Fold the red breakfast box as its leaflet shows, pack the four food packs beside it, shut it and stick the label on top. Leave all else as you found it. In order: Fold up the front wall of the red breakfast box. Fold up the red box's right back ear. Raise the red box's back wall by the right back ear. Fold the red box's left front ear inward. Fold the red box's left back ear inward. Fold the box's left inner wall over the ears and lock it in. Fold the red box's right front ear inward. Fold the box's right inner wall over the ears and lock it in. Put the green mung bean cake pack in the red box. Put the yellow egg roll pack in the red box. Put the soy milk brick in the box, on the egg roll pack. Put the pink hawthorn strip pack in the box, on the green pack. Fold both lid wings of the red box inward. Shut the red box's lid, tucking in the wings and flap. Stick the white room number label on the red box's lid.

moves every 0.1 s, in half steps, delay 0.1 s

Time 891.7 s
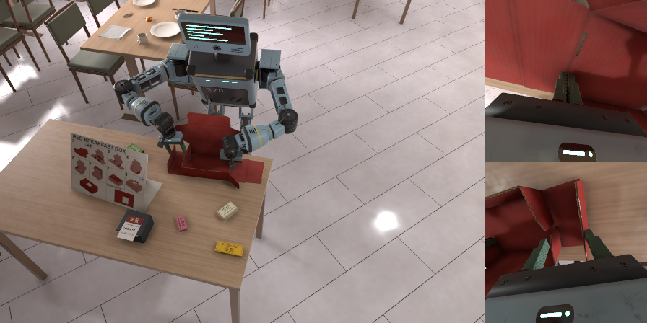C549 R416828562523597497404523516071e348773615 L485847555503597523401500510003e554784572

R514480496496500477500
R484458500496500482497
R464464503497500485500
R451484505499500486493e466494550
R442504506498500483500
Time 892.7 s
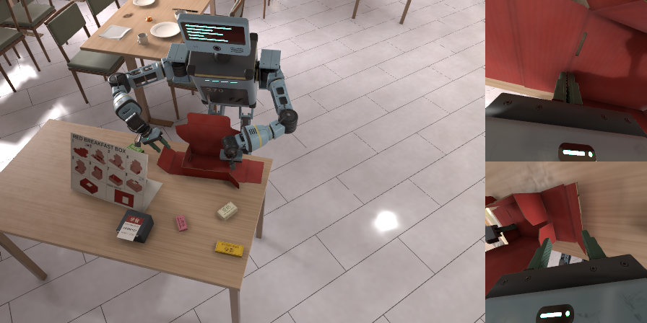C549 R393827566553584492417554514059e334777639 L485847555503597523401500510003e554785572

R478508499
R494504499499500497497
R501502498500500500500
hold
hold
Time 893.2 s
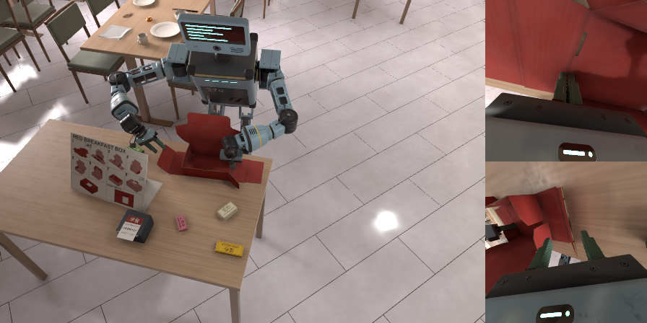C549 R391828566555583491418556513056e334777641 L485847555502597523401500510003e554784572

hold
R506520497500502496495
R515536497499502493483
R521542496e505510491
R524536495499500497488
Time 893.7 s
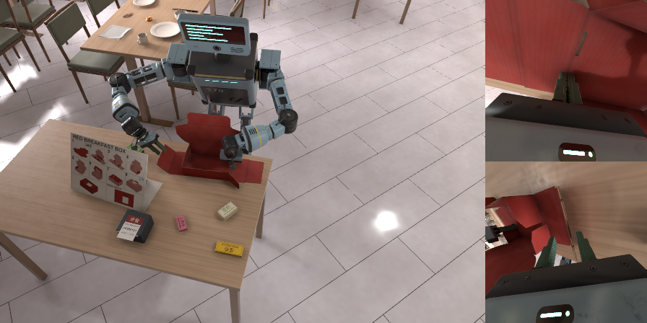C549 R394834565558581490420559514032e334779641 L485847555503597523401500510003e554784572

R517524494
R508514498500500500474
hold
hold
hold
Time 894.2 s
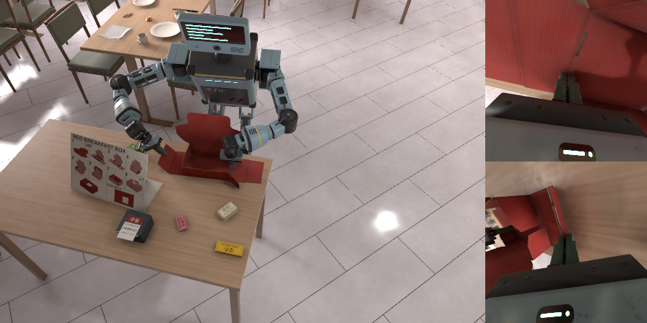C549 R396837565558581490420559513003e335780639 L485847555502597523401500510003e554784572

R502500497501500503500
R506494497503500515500
R514486496506500531500
R522474494509500546500
R530462491510500556500
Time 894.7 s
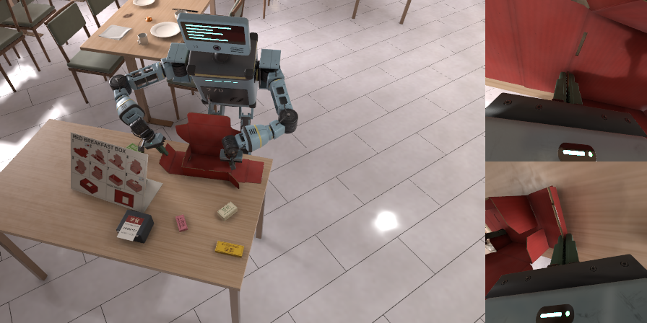C549 R398834565538592493409539515003e337777632 L485847555502597523401500510003e554784572

R538450489511500559500e554450402
R545444489510500556500
R554444489509500551500
R562450487508500543500 L503524504503500495504
R565458486506500535500 L503524504504500497500
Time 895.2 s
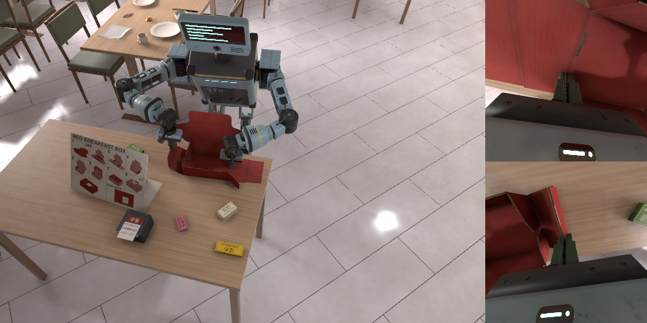C549 R412819562484599503403484516003e357764606 L485847555502597523401500510003e554785572

R570464486504500530500e593462435
R572476485503500527500e597456444
R568484485504500523518e596450455
R541486488500500509500e555464480
R515478494497500489500e493478508
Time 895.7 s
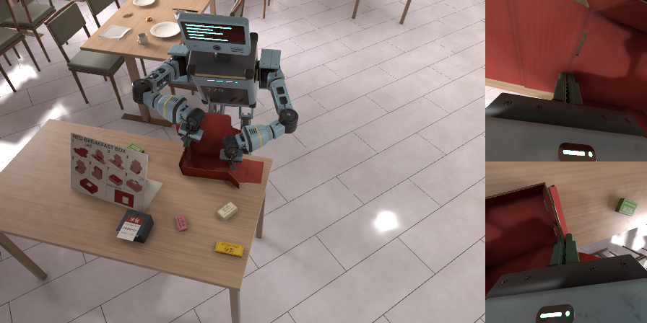C549 R427813560466594506407465515018e380753593 L485847555502597523401499510003e554784572

R494470499494500462500
R482462499491502442500
R456474505491502442500
R429494509495500451500
R412506511496498459500
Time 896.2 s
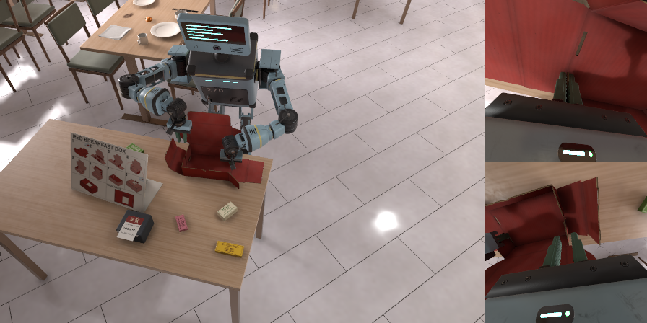C549 R418806561508600499402508517021e355758609 L485847555502597523401500510003e554784572

R404512513494500465503e410532601
R402516516495500468500
R404518516495500468503
R419530510497500469500
R440546505496500470500
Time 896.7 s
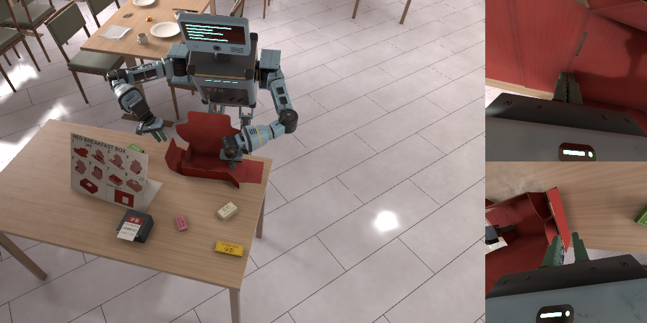C549 R391812566542591493410542515024e335767635 L485847555502597523401500510003e554784572

R471572502497500473500
R503588499497500473516e493530521
R536572493495502468500
R562542487493502459522
R578518486494500462500
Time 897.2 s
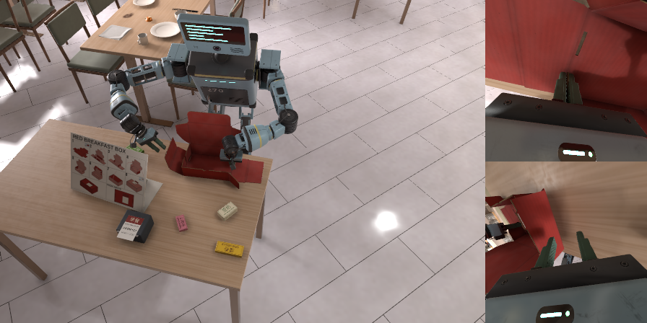C549 R396828565565575489426566513054e334776641 L485847555502597523401500510003e554785572

R581502486494500469525
R581496486495500468500
R577494485495500460507
R574490486493500455500e517556491
R569486488493502455497e521570496
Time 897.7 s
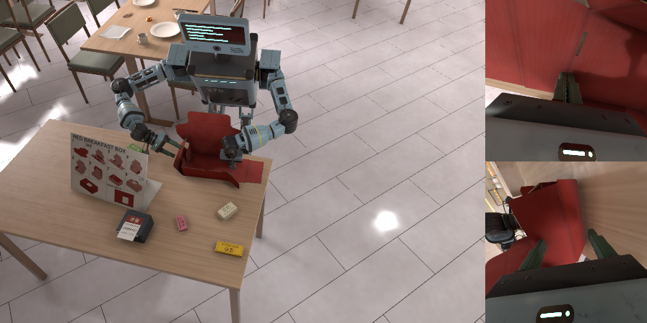C549 R419826561589543486457590507081e337788636 L485847555502597523401500510003e554785572

R553486491495502463500e521566500
R537490491496500475500e520556502
R522494494498500487500e513534501
R508500498500500496500
hold
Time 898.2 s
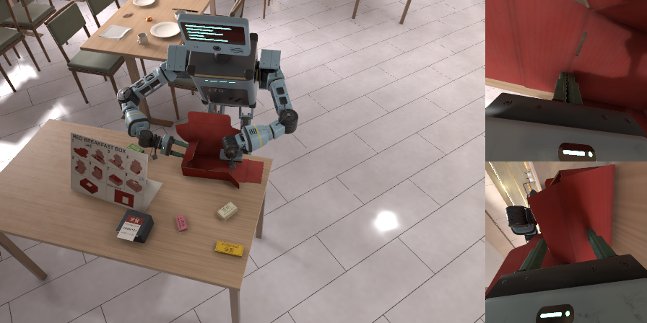C549 R426824560594529484472596505078e341799637 L485847555502597523401500510003e554785572

hold
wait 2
R507504499502500513497
R511506497505500528495e502484485
R515508497507498541500e503470470
R516512495509498551495
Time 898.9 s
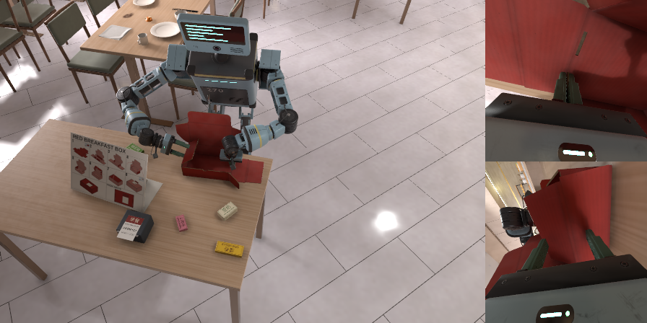C549 R427825560589542485458591507074e341795633 L485847555502597523401500510003e554785572

R515514494510500556500
R512516495509500558493
R509520496509500558500
R507522495508500555491
R503526495508500555500
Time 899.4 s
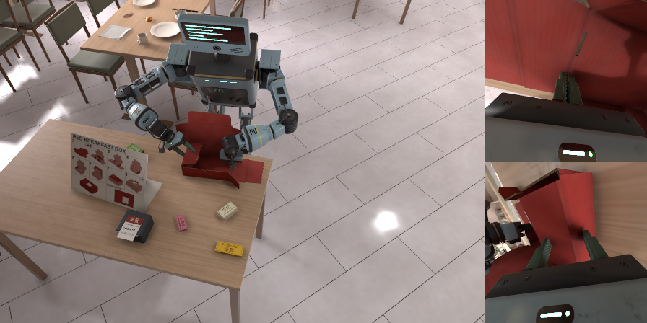C549 R429829560556583491419556514058e348783618 L485847555502597523401500510003e554785572

R502528497508500555490e552464435
R499530497508500552500
R500534496507500545490
R499538497505500532490 L503526504
R501542498502500517490
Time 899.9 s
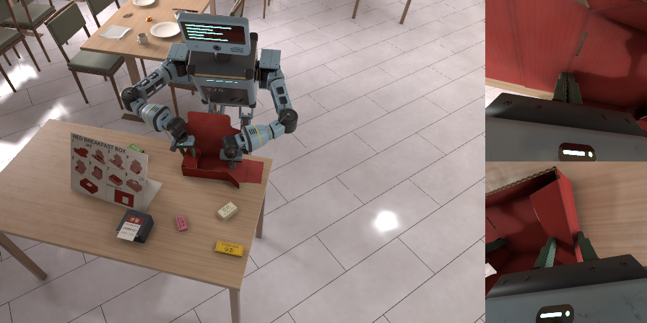C549 R428835560512599499402512516039e361777603 L485847555502597523401500510003e554784572

R501542498501500507500
R501542498501500503490
R497536498501502503490
R496534500501502503490
R493526501500500504490
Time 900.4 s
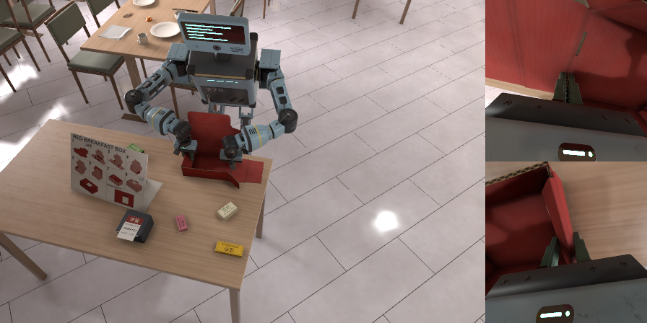C549 R426841560503600500401503516024e363778602 L485847555502597523401500510003e554784572

R494520499502500505490
R496516500501502503490
R497514498502502501491 L503524502
R498512499502502501492
R501512498502502501493
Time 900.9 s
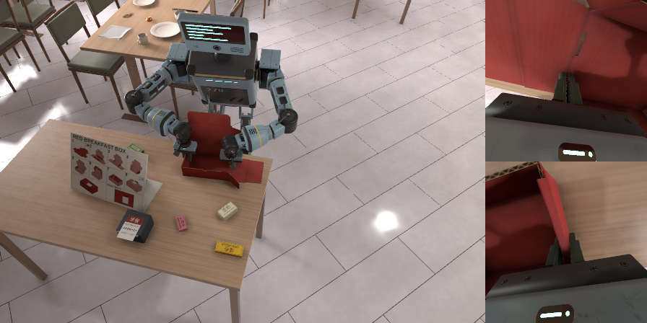C549 R425842560501600500401501516013e362779602 L485847555502597523401500510003e554785572

R501510498501502503494
R503510499501500503495
R503510499499500502495
R503510499499502502495
hold
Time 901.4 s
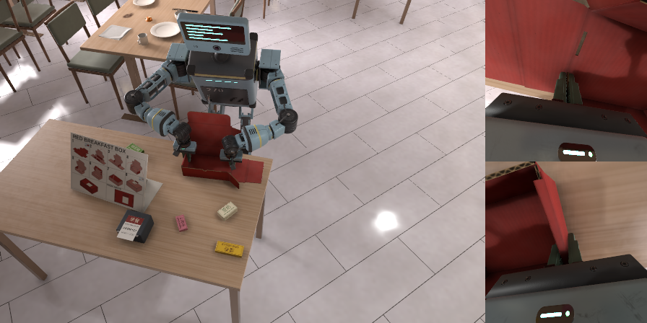C549 R425843560501600500401501516009e362779603 L485847555502597523401500510003e554784572

hold
hold
hold
hold
hold
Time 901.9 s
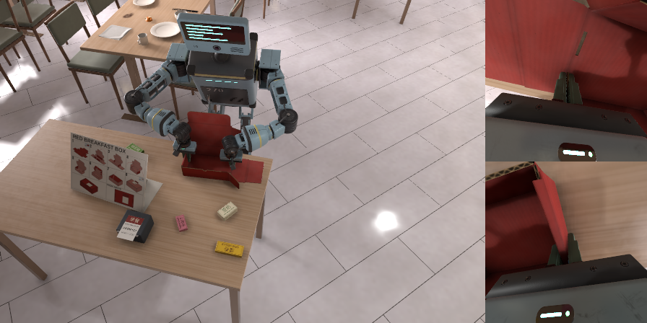C549 R425843560501600500401501516009e362779603 L485847555502597523401500510003e554784572

R498510499501500503507
R493510501504500500500
R491510500526502498500
R493512501549502495500
R495512502558502494500e548514472
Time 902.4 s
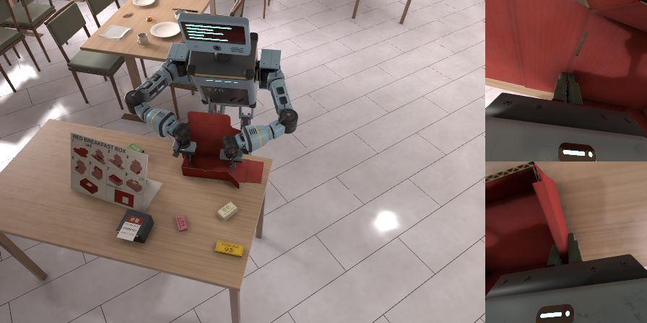C549 R425843561503599513401501516010e366780600 L485847555502597524401500510003e554785572

R494512503554502493500e553516470
R495518502534502496500
R493524501
R493530501503502502500
R493532501
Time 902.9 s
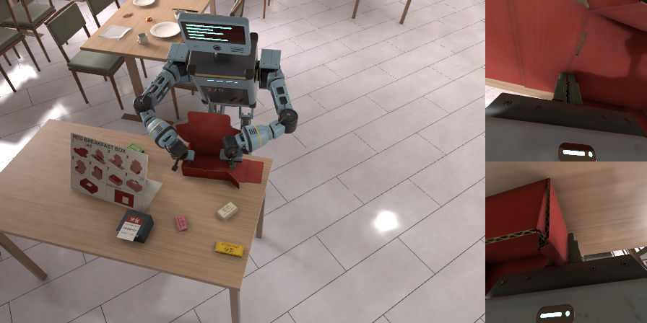C549 R425844561508590542401501516010e374783596 L485847555502597524401500510003e554785572

R493532501 L503526504
hold
R494528503506502501507
R494526503
hold
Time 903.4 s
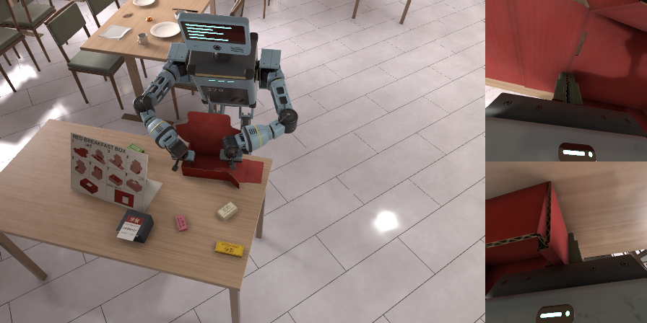C549 R424845561507591540401501516010e373783596 L485847555502597523401500510003e554785572

hold
hold
hold
R494528503
R494534503
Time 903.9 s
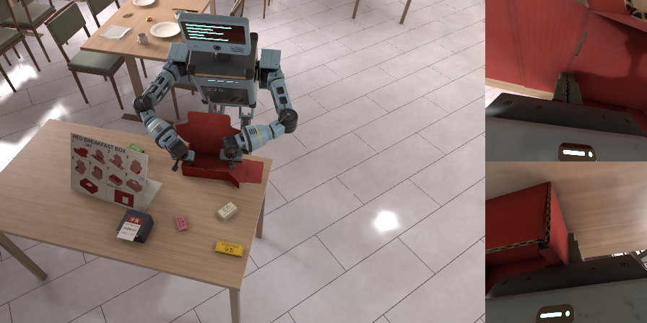C549 R424845561507591540401501516010e373783596 L485847555502597523401500510003e554785572

R494538503
R493540505
hold
R493540508
hold
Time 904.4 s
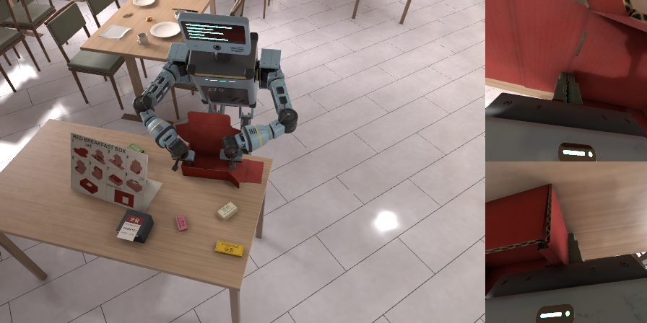C549 R424846560507592538401501516010e373783597 L485847555502597523401500510003e554785572

hold
R493540508516502500490 L503522502503498499518
L503508499503498499527
L501470489
L501426473500500500514
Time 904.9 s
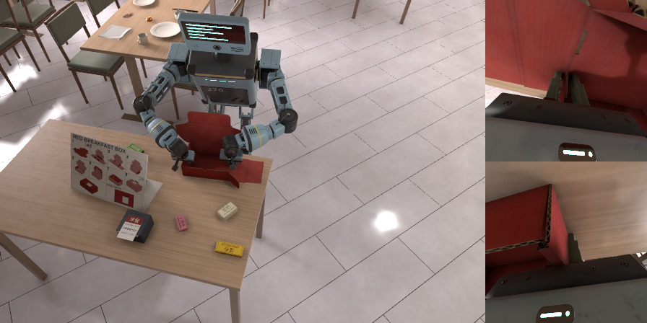C549 R424846560507592538401501516009e373783597 L486845555503597524400500510030e554784572

L502406460498500508500
L509416450496500516488
L523438435489500528500e550474509
L531458423485500540480e569490520
L531470415482502545500e565504523
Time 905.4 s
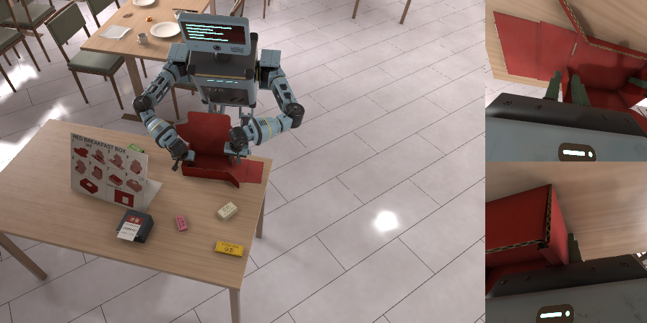C549 R424846560507592538401501516009e373783597 L490824540482597516403480511010e564776573

L524480408483502543500
L503498403490500531500
L482516401495500518490
L465532407498500508500
L462542415500500504500
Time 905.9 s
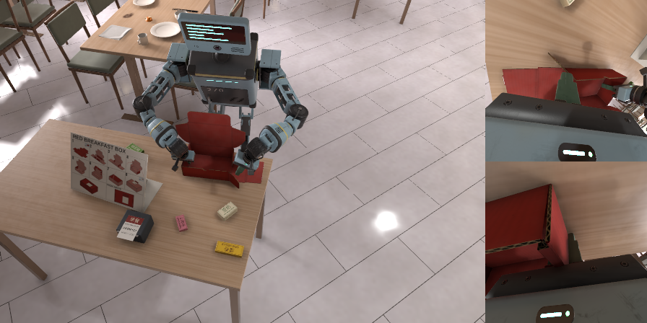C549 R424846560507592538401501516009e373783597 L490824516458590508411457514000e559780572

L468564446500500504500
L477586480500500504500e468534500
L496578516501498507500
L514546544503498511500
L531522560503500515500
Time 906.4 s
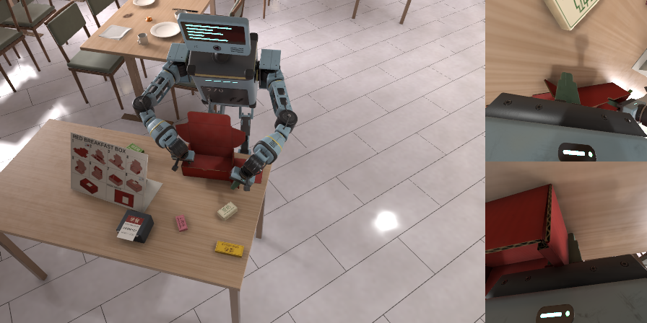C549 R424846560507592538401501516009e373783597 L488840516450586508415449513000e557788573

L537508566505500516500
L527504570504500514500
L512502573503500511500e571508537
L486502570
L463502562
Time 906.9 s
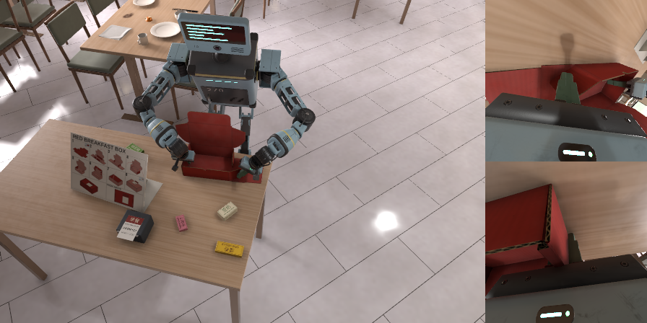C549 R424846560507592538401501516009e373783597 L491840536442581509420441512000e578793583

L441502545
L430502523502502501500
L429504497
L436506476e442500472
L449506467
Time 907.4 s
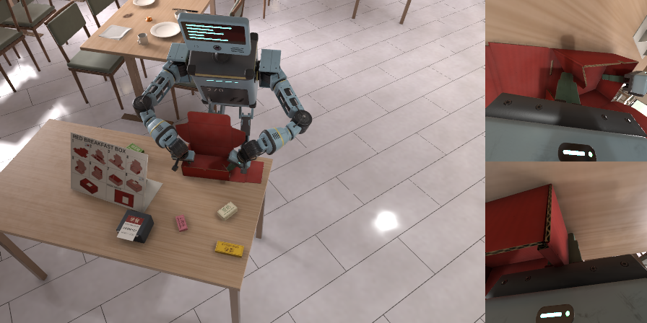C549 R424846560507592538401501516009e373783597 L475840539442581510420441513000e569794579

L465504469
L498504487
L533502507
L568500517
L589496522502500501510
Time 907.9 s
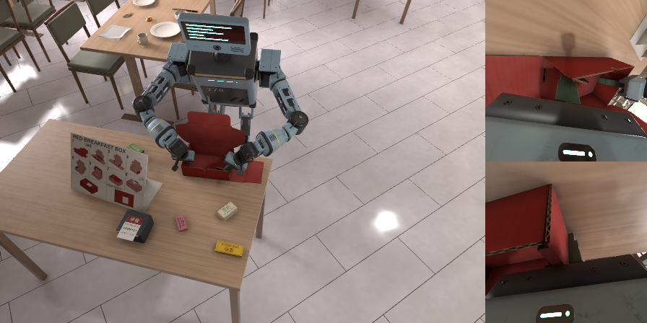C549 R424846560507592538401501516009e373783597 L479839539442581509420441513000e571794580

L593490517502500501506e581484540
L590484511502500497522e569476536
L580480508500500484500e550468525
L569480508496500470538e531460510
L560478511495502460500
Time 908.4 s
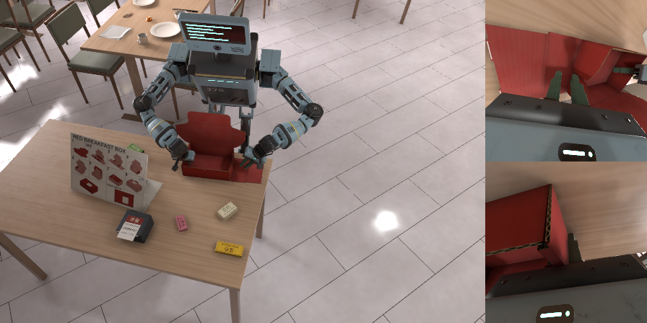C549 R424846560507592538401501516009e373783597 L502834544451587508414450513033e588787588

L558478511495502456529
L555480508496500459500
L553484507495500460514
L544502504496500466500
L531522497498500474500
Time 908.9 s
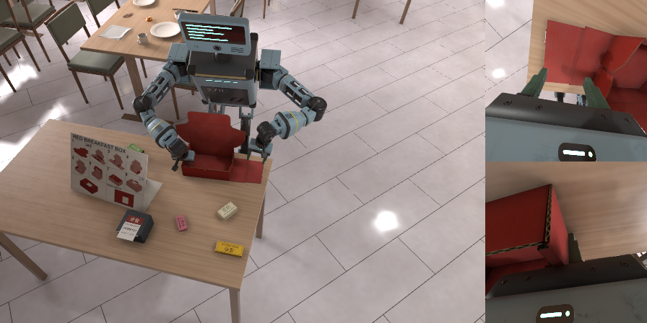C549 R424846560507592538401501516009e373783597 L517829548486599502402485516070e589779588

L517548491500500484500
L504566484499500493500
L500566484
L497554485
L497532489e495504497
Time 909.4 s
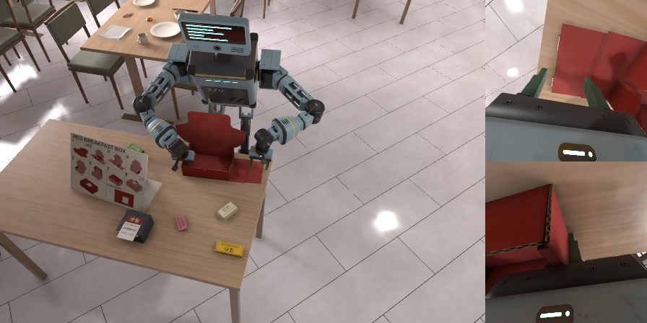C549 R424846560507592538401501516009e373783597 L520844545493600502402493516070e587784587

hold
L498502495
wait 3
L498504495
L497506494
hold
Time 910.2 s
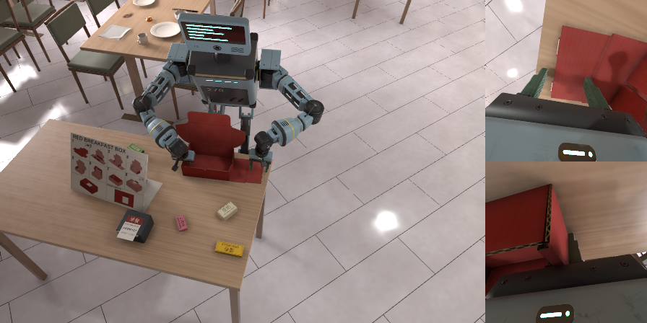C549 R424846560507592538401501516009e373783597 L520845545493600501402493516070e587784586

hold
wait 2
L497508498
L496510500
L497512498
L498512495
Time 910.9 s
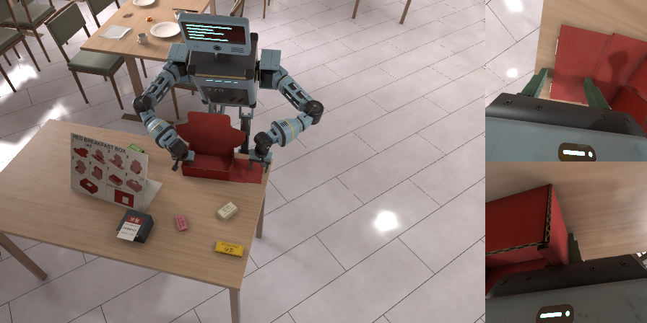C549 R424846560507592538401501516009e373783597 L519846546493600501402493516070e586784586

L500512496
L500512496
L498512495
L498512495
R498504495500500500500 L498504495
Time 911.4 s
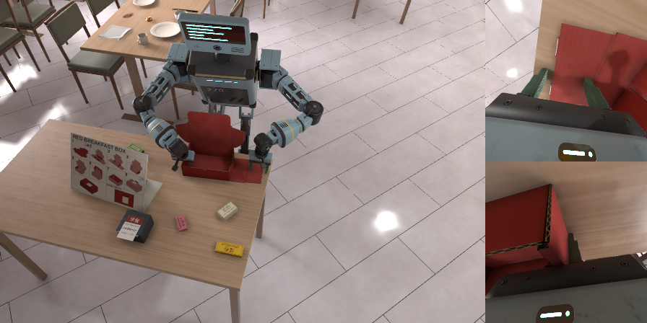C549 R424846560507592538401501516009e373783596 L519848546493600501401493516070e586785586

hold
hold
hold
hold
hold
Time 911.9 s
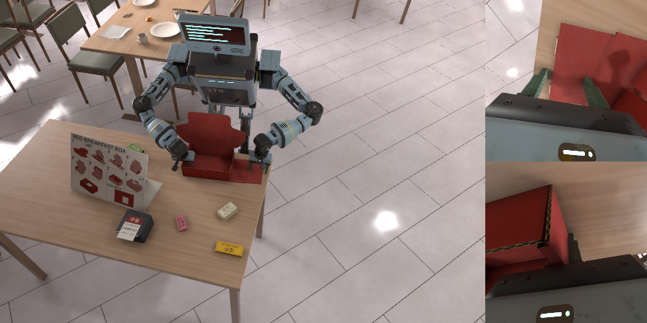C549 R425846559507593536401502516009e372783597 L519848545493600502401493515070e586785586

L493504501
L482506504
L476506507499500502500
L483506506499500502500
L494506503
L496506503
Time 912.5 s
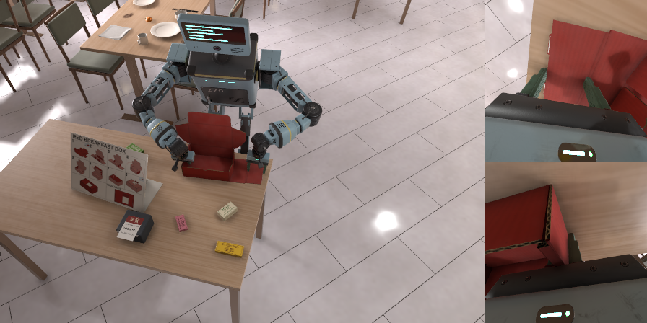C549 R425846559507593536401502516009e372783597 L517848545494600500401494515071e585785585

L494506503
hold
L491506504
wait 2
L492502502
L492500502
L492496502
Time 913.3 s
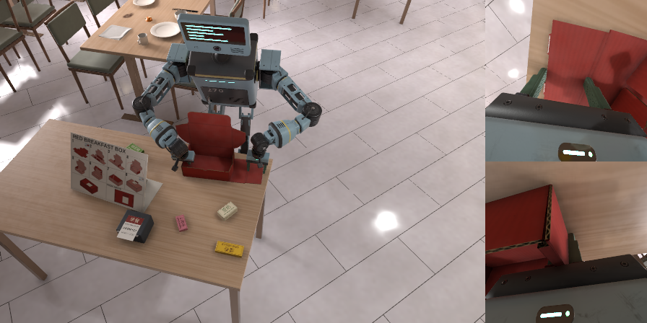C549 R424846559507593536401501516009e372783597 L516848546495600501401495515071e584785585

L492494502
L493490501
L493488501
L492486502
L490484501
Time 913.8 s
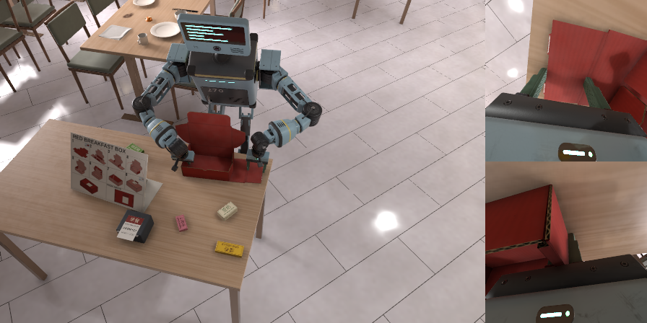C549 R424846559507593536401501516009e372783597 L516846546494600501401494515072e585784585

L488480500
L486478501
L483476502
L477472504
L472470505
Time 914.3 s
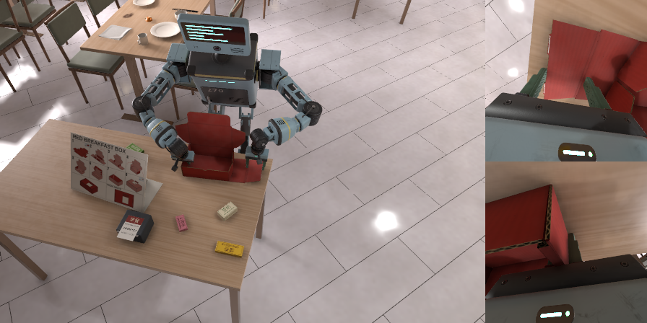C549 R424846559507593536401501516009e372783597 L514839546494600501401494515072e584782584

L468470505
L460472505
L453474506
L448482508
L448490508501502507500
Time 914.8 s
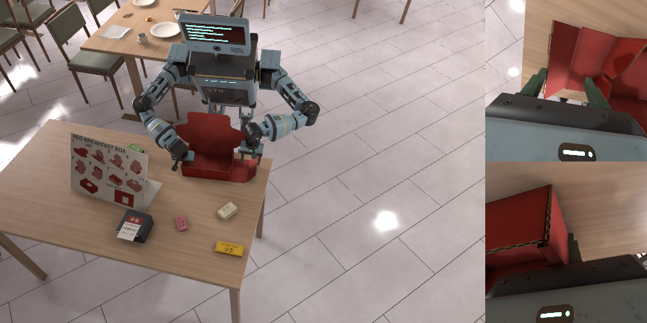C549 R424846559507593536401501516009e372783597 L507831547495600501401495515072e577779580

L445496508503502520500e490502494
L445500508507500533500e504514505
L450508507507500536500
L460512505505500532500
L486494501504500525500
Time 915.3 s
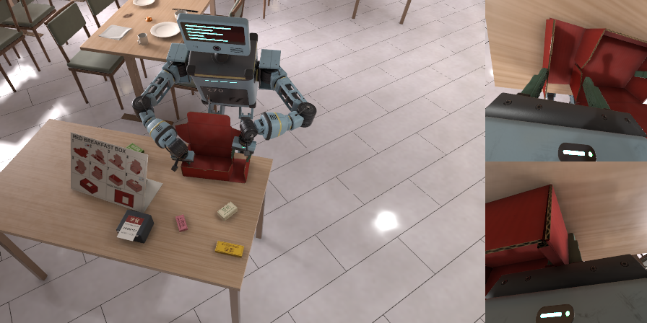C549 R424846559507593536401501516009e372783597 L493828549475597504404475515069e576782579

L515470497503500520500
L536466493502500517500
L550482493502500517493
L560502490502500517500
L568518489502500517492
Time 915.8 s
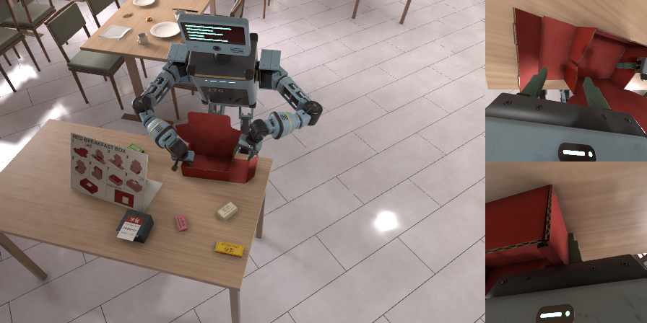C549 R424846559507593536401501516009e372783597 L500823548459591506410459514063e589783588

L570524489504500518500
L569524488505500516500e544504545
L557520488502500513500e533500535
L541514493501500510500e524502527
L523508496502500505500
